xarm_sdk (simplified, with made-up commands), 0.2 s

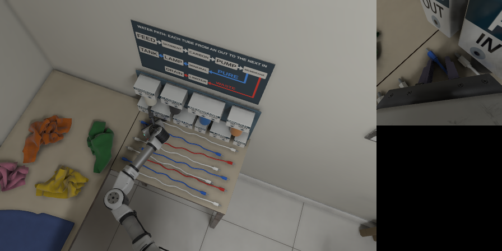R 910 300 16, 47 53 -70, 75 -66 1, 30. Base. Camera 302 -85 1535, 39 10 -91, 24 -97 -1
arm.set_servo_cartesian([909.6, 299.7, 15.6, 179.6, -45.2, 48.8])
arm.set_gripper_position(229)
base.move(0.0, 0.0, 0.0)

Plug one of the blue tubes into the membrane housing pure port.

arm.set_servo_cartesian([909.5, 299.7, 14.6, 179.5, -45.2, 48.9])
arm.set_gripper_position(0)
base.move(0.2, 0.2, 0.0)
